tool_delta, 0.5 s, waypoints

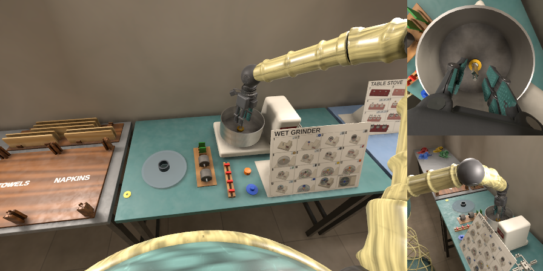R 193 601 690, -1 100 0, 76 1 65, 45. Base. Camera 1614, 0 72 69, 100 0 0

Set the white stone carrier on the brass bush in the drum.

R458550413500500483500 B500500500
